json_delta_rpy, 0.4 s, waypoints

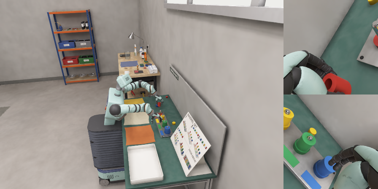R 443 -339 132, 1 0 -100, 100 9 1, 64, tips 13 1 105, 18 78 105, 3 77 105. L 553 74 77, 0 0 -100, -94 35 0, 26, tips 12 -19 104, 17 -57 105, 3 -58 105. Base. Camera 189 -1733 1131, 8 89 -45, 99 -12 -4

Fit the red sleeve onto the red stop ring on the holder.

{"right": {"position": {"x": 0.1, "y": -0.3, "z": -0.1}, "thumb": {"thumb_x": 0.0, "thumb_y": 0.1, "thumb_z": 0.0}, "index": {"index_x": 0.0, "index_y": 0.2, "index_z": 0.0}, "middle": {"middle_x": 0.0, "middle_y": 0.2, "middle_z": 0.0}}, "left": {"position": {"x": -3.9, "y": -42.5, "z": 42.0}, "rotation": {"roll": 0.1, "pitch": 0.1, "yaw": -3.7}, "grip": 0.14, "thumb": {"thumb_x": 1.3, "thumb_y": -19.7, "thumb_z": -5.1}, "index": {"index_x": -0.5, "index_y": 12.7, "index_z": -3.6}, "middle": {"middle_x": 0.5, "middle_y": 6.7, "middle_z": -2.0}}, "base": {"forward": 0.1, "left": -0.1, "turn_left": 0.0}}
